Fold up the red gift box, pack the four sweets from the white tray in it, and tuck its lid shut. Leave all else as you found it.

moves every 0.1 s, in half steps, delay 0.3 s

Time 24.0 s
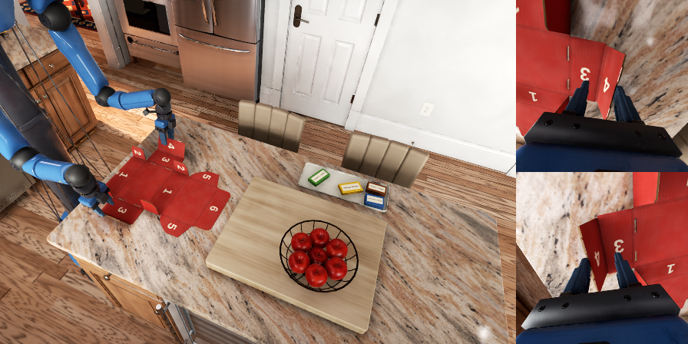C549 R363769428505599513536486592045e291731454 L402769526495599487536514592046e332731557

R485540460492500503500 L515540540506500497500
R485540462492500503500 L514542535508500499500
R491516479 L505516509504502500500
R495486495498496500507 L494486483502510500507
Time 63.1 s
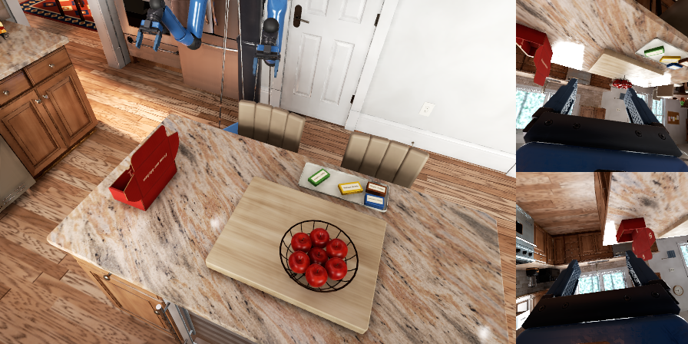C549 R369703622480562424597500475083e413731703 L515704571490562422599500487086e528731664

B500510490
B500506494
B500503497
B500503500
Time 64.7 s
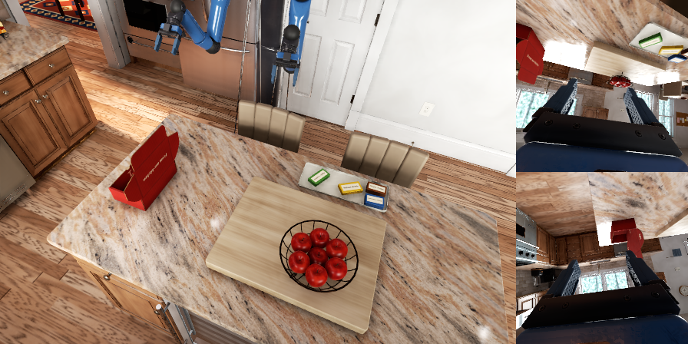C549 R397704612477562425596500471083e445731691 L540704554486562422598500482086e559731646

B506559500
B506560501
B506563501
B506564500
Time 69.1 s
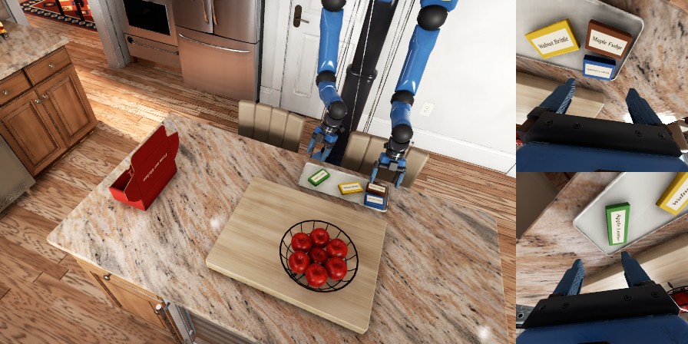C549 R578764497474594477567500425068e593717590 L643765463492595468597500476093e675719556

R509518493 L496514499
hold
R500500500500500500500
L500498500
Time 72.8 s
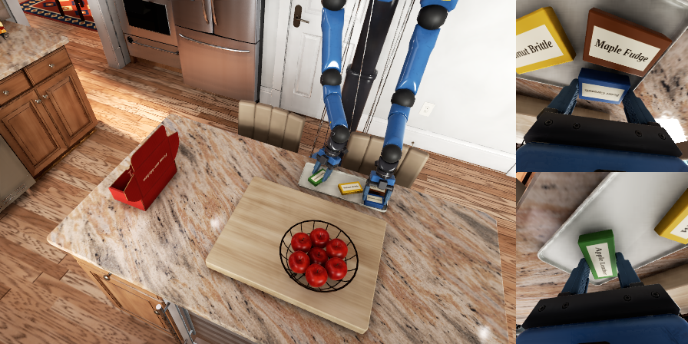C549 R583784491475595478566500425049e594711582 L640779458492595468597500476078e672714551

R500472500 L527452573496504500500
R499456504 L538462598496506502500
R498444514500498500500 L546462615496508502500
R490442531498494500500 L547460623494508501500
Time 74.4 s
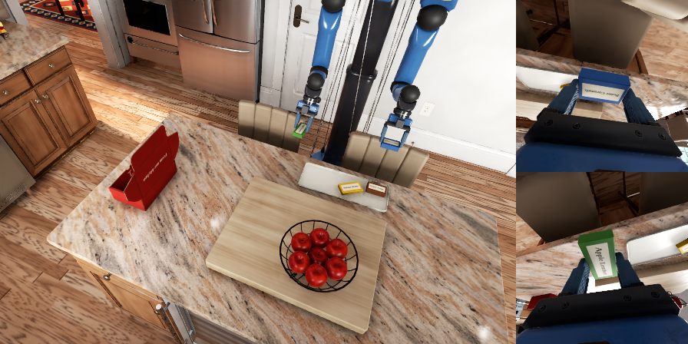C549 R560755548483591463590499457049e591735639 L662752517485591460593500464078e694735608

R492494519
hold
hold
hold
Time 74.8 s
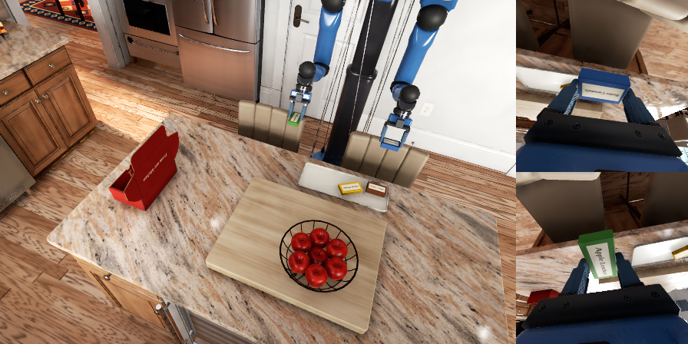C549 R555752558485591460593500464049e594735647 L662752517485591460593500464078e694735608

hold
B500499500
B499497501
B498494503
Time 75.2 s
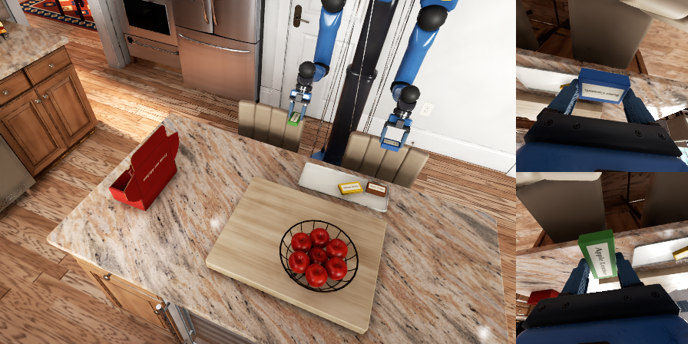C549 R555752558485591461593500464049e594735646 L662752517485591460593500464078e694735608

B497491503
B497489504
B496487505
B495485505
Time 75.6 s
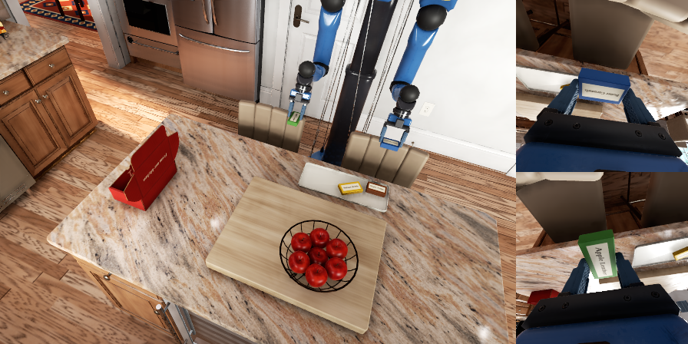C549 R554752559485591461593500464049e592735648 L662752518485591460594500465078e692735610

B494483506
B494481507
B494479508
R498500502 B493477508
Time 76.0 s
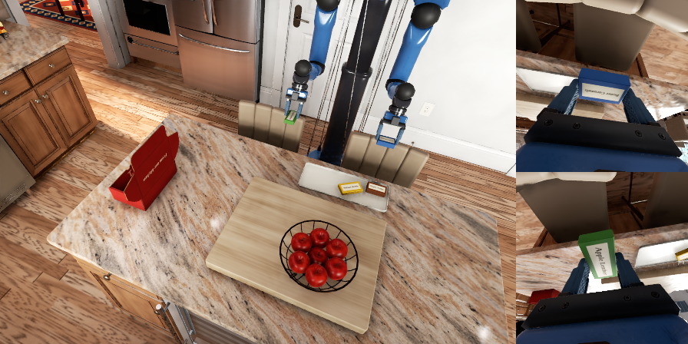C549 R550752562486591461594500466049e586735651 L658752523486591460594500467078e687735615

B492475509
B492473510
B492471511
B491469511
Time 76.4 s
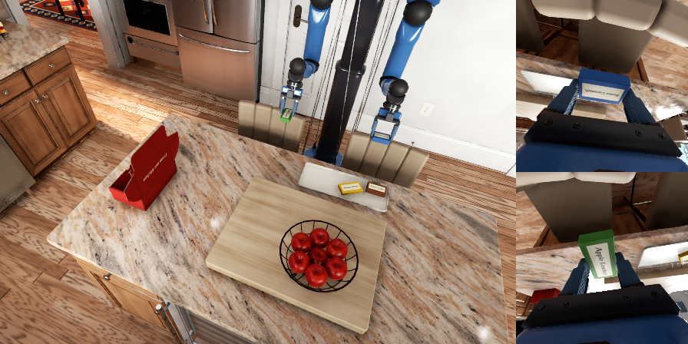C549 R544752566487591460595500468049e578735656 L653752530487591460595500469078e680735622

B490467512
B489465513
B489463513
B488462514
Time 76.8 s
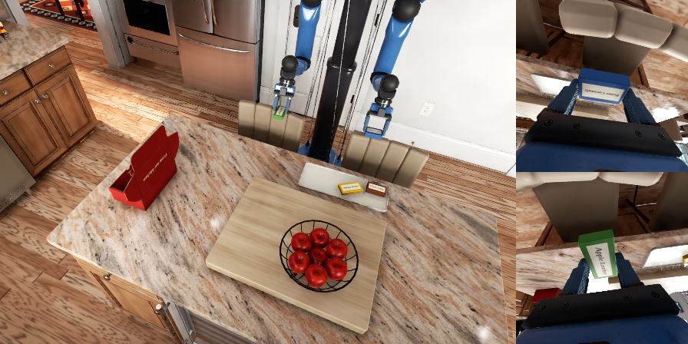C549 R535752571488591460596500471049e566735662 L645752538488591459596500472078e669735632

B488461515
B488459515
B488457515
B487456516
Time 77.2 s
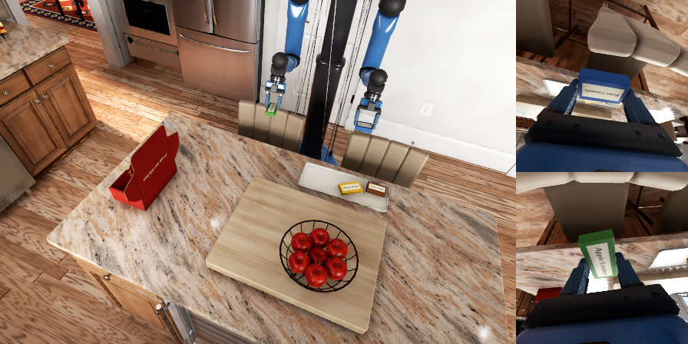C549 R523752577490591459597500476049e551735669 L634752551490591459597500477078e655735644

B486456516
B486454517
B486452517
B486452518
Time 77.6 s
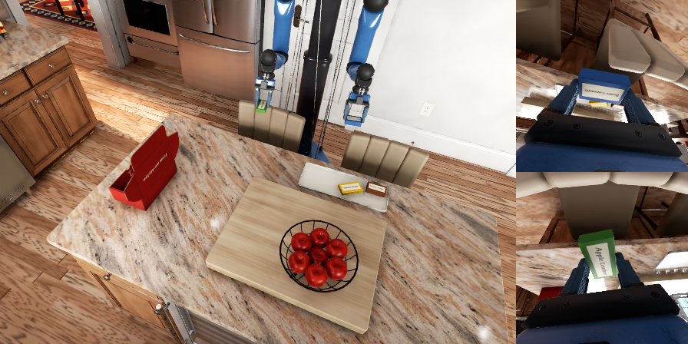C549 R511752583492591459598500480049e534735676 L624752561492591458598500481078e639735656

B485452518
B485450518
B485449518
B485449519
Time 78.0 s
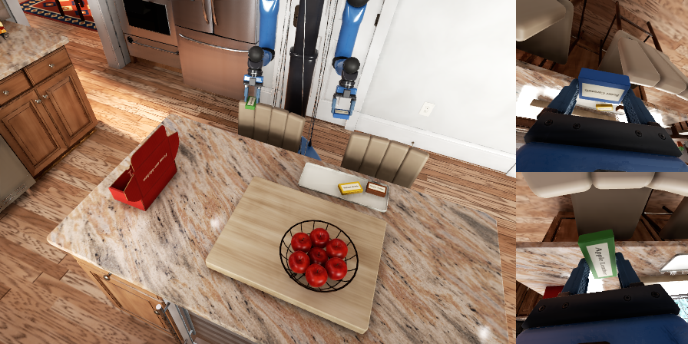C549 R495752590495591458599500487049e514735684 L609752575495591458599500488078e621735669

B485449519
B485448519
B485447519
B484447519
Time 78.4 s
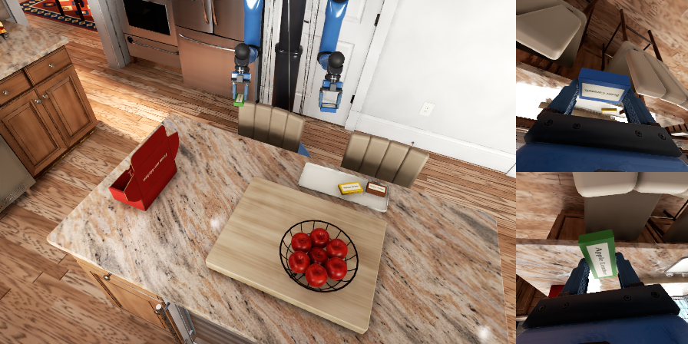C549 R481752594497591458600500492049e493735690 L596752585497591458600500493078e600735682

B484448519
B484448519
B485447519
B485447519
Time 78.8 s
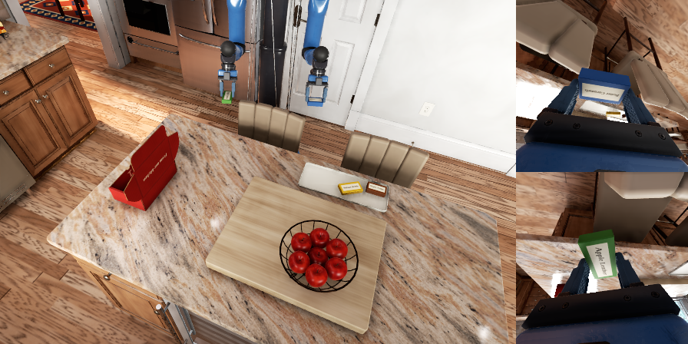C549 R465752599499591458600500498049e471735695 L580752597499591458600500499078e578735693

B485448519
B484448519
B485448519
B485449519
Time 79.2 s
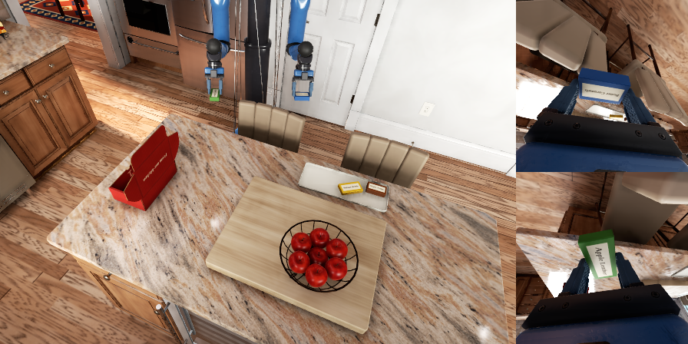C549 R446752603502591458600500504049e448735699 L561752609502591458600500505078e555735704

B485450518
B485451518
B486451518
B486452517
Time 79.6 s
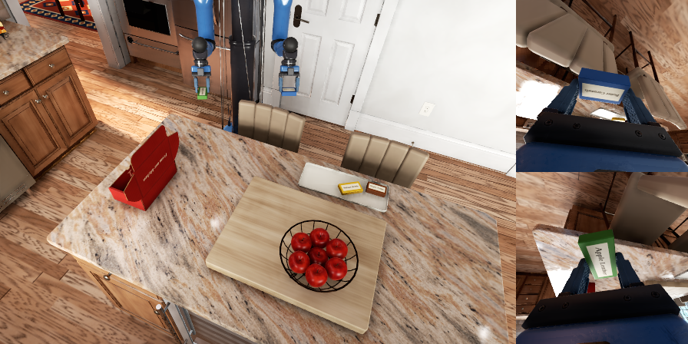C549 R432752605504591458600500509049e426735701 L546752617504591458599500510078e533735712

B486453517
B486454517
B487456516
B487457515
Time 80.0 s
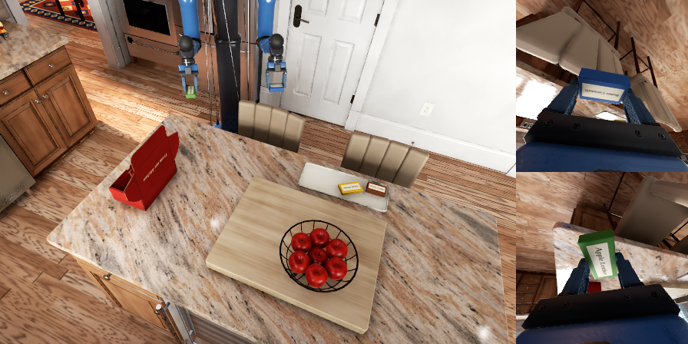C549 R416752607506591459599500515049e405735703 L529752624507591458599500516078e511735719

B487458515
B488460515
B489462515
B489463514
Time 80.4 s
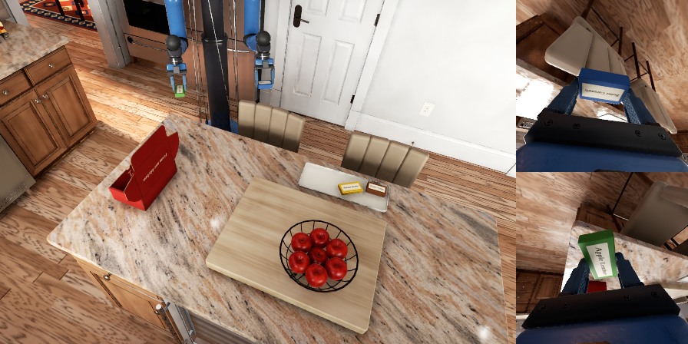C549 R400752608509591459598500520049e386735703 L512752632509591459598500521078e492735725

B489464513
B489466512
B490468512
B491469511
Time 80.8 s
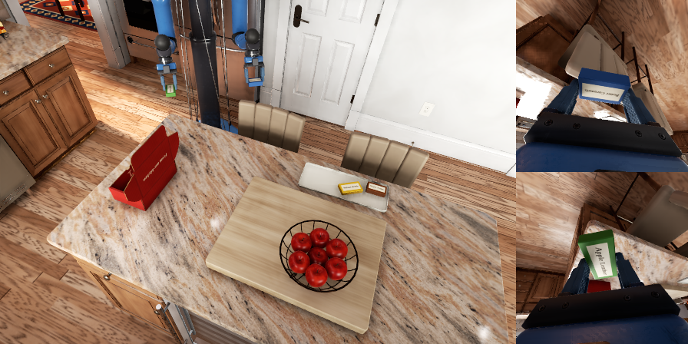C549 R390752608510591459597500524049e370735702 L501752636510591459597500525078e474735728

B492471510
B492473510
B492476509
B493478508
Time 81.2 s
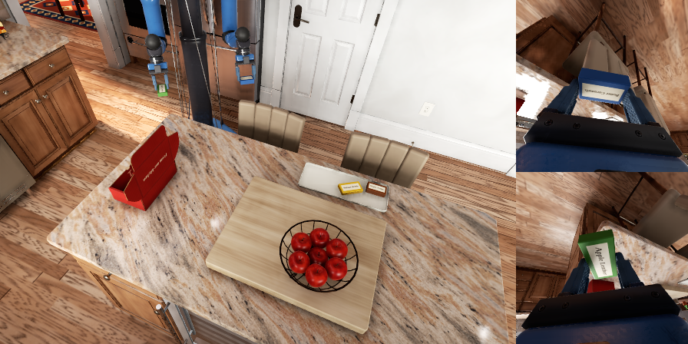C549 R378752607512591460596500528049e357735701 L489752640512591459596500528078e460735731

B494480507
B494481507
B495484506
B496486505
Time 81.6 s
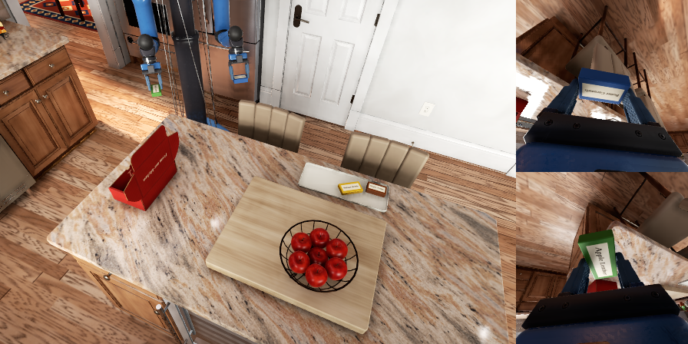C549 R371752607513591460595500530049e347735700 L481752642513591460595500531078e449735732

B496488504
B497490504
B498493503
B498495502
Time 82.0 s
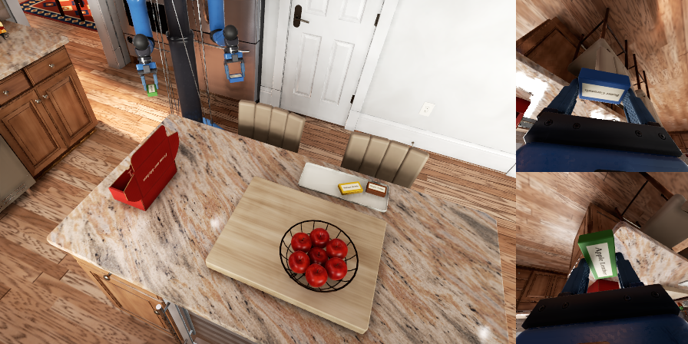C549 R367752606513591460595500531049e341735699 L476752643514591460595500532078e443735733

hold
B500498501
B502496502
B503491505
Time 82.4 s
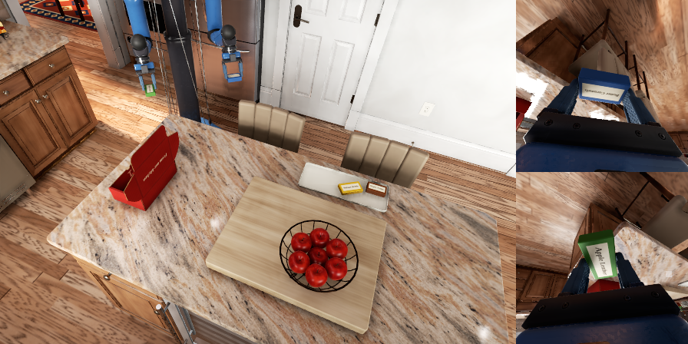C549 R366752607514591460595500532049e338735699 L474752644514591460594500533078e440735734

B505485508
B507480510
B509475513
B510470516
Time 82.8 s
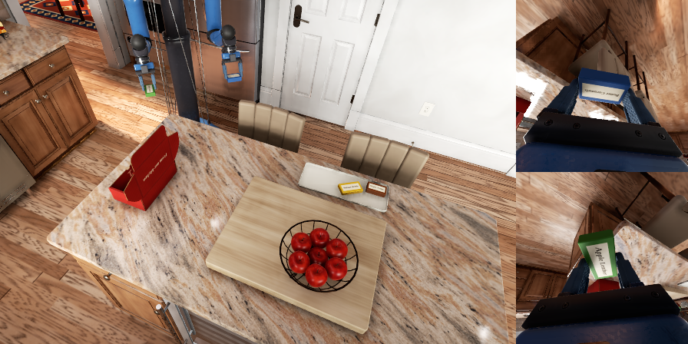C549 R365752603514591460594500534049e336735696 L473752643514591460594500535078e437735732

B512465519
B514461521
B515458523
B516454525
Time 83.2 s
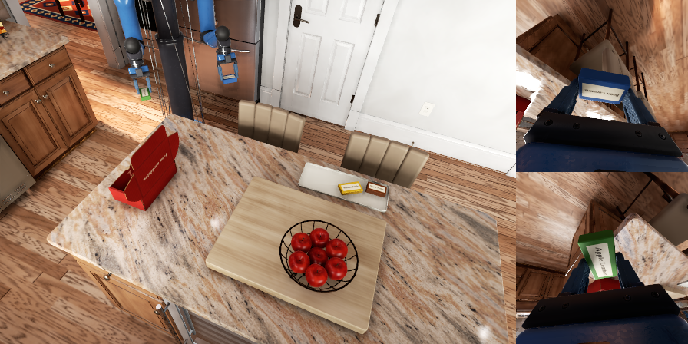C549 R359752593516591461592500539049e327735685 L465752638517591461592500539078e426735726

B518449527
B520446529
B521443531
B522441532
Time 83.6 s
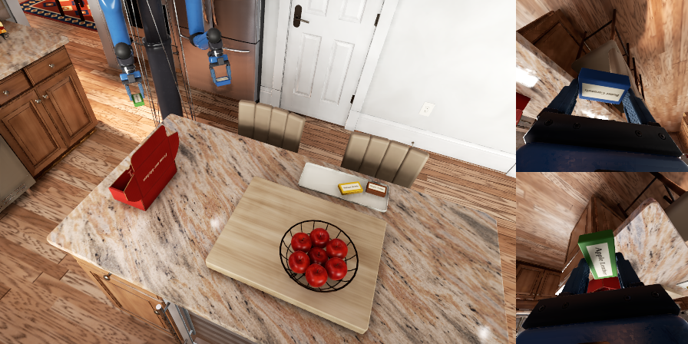C549 R354752580519591462589500545049e314735667 L456752631519591462589500546078e410735716

B522438533
B523436535
B524435536
B525434536
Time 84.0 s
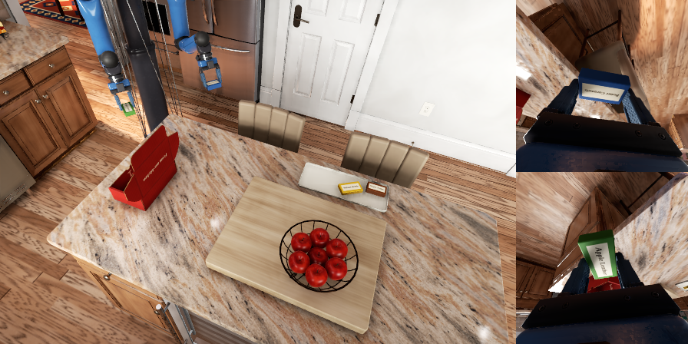C549 R347752559523591465585500553049e299735642 L444752621523591464584500554078e390735700

B525433536
B525432537
B525432537
B525433537
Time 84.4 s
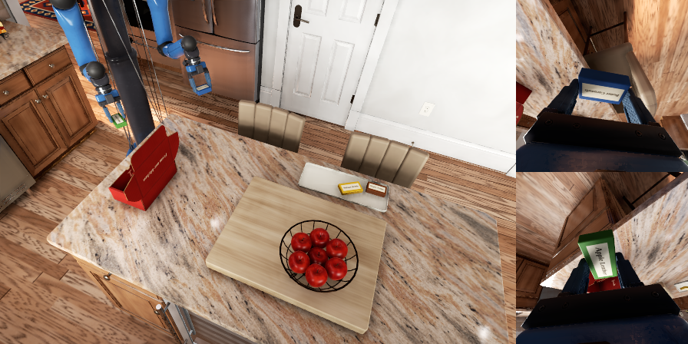C549 R343752532527591468577500564049e286735613 L431752606527591468576500564078e369735680

B525434536
B524434536
B523436534
B523439533
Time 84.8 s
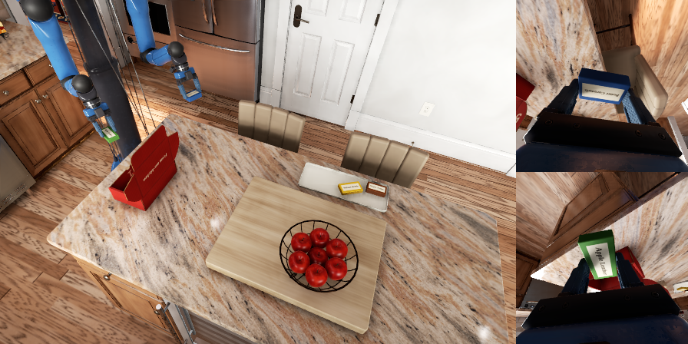C549 R341752511530591471570500571049e276735581 L422752593530591470570500572078e351735658

B522441532
B520443531
B519446529
B518450528
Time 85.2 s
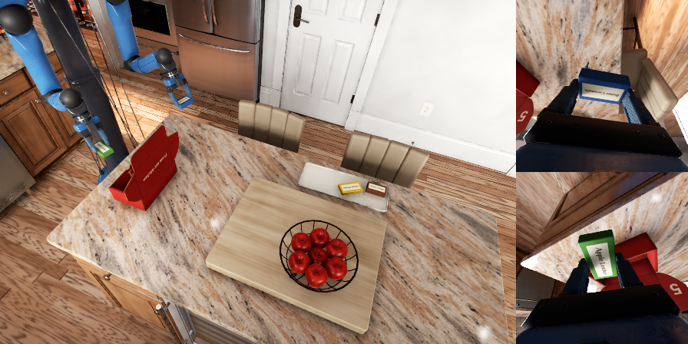C549 R342752486533591474562500579049e269735552 L413752577534591474561500579078e336735636

B517454525
B515458523
B513462521
B512466518
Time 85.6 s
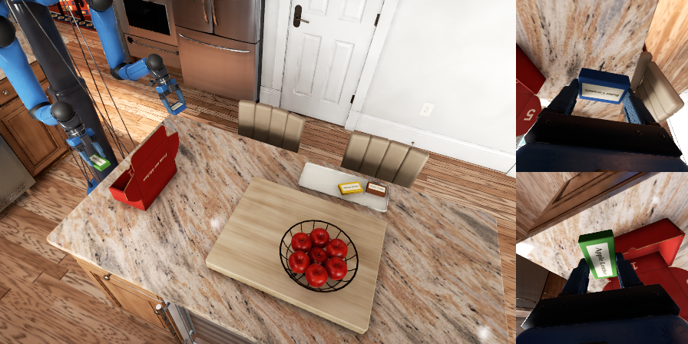C549 R344752470535591477556500583049e267735527 L408752566536591477555500584078e326735617

B510471515
B508476513
B506481511
B505486508
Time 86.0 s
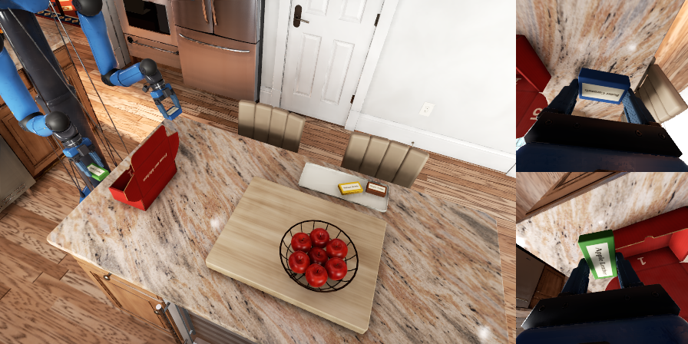C549 R347752457536591479550500586049e266735510 L405752557537591479549500587078e320735603

B503491505
hold
B500499500
B501499500
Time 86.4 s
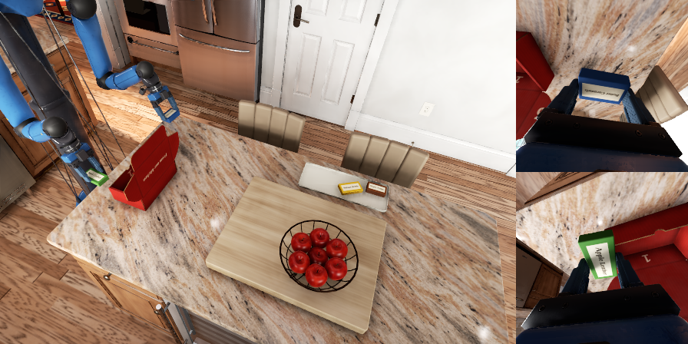C549 R348752453537591480548500588049e266735503 L404752554537591480548500588078e317735598

B501498501
B501497502
B501496502
B502495502
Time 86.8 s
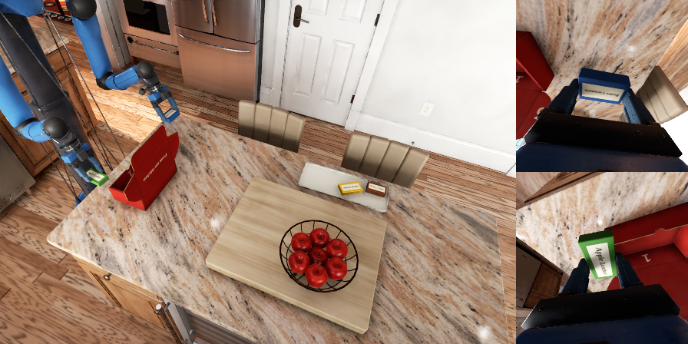C549 R349752453537591480548500588049e266735503 L404752554537591480547500588078e317735597

B502494503
B502493504
B502493504
B502493504
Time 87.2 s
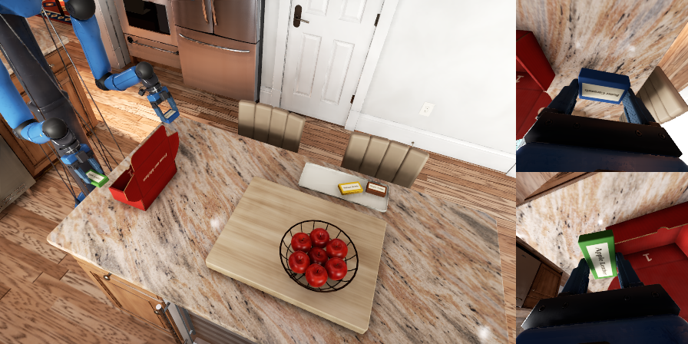C549 R349752451537591480548500588049e266735500 L403752553537591480547500588078e317735595

B503493504
B503492504
B503491504
B503490505
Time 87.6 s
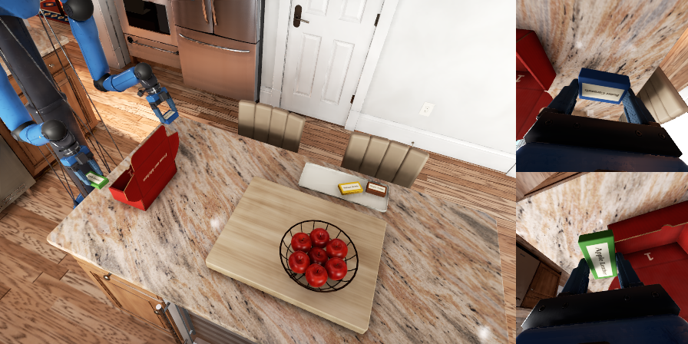C549 R350752449537591481546500589049e266735497 L403752551538591481546500589078e316735592

B503490506
B503490506
B503490505
B504490505
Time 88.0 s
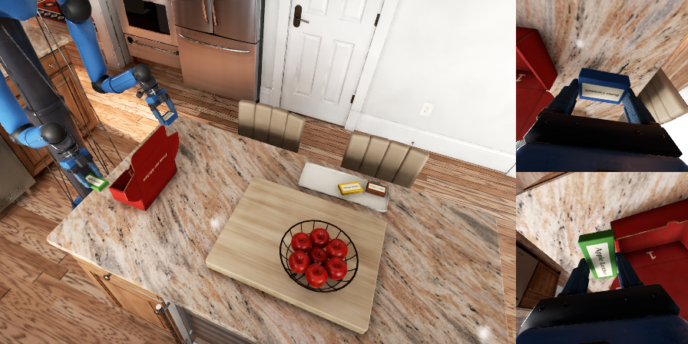C549 R351752445538591481545500589049e266735492 L402752548538591481544500590078e314735589

B504490505
B504491505
B503491505
B503490505
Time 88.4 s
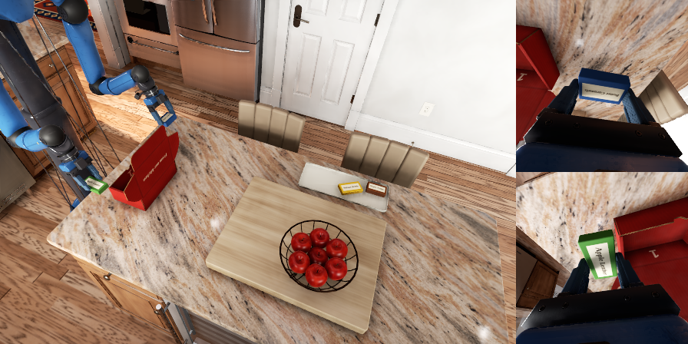C549 R352752442538591482544500590049e267735487 L401752546538591482543500590078e313735584

B503490505
B503491505
B503492505
B502492504
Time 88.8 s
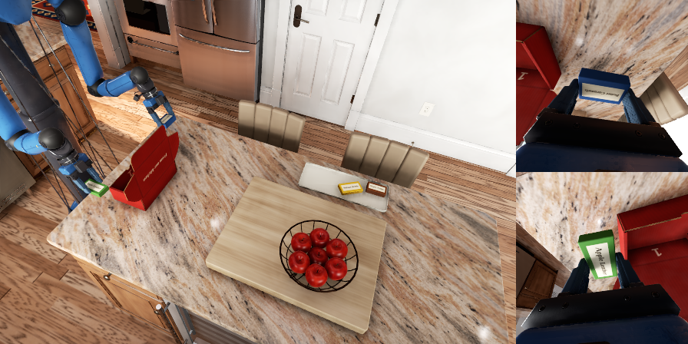C549 R353752439538591482542500591049e267735483 L401752543539591482541500591078e312735581

B502493504
B502494504
B502494503
B502494503
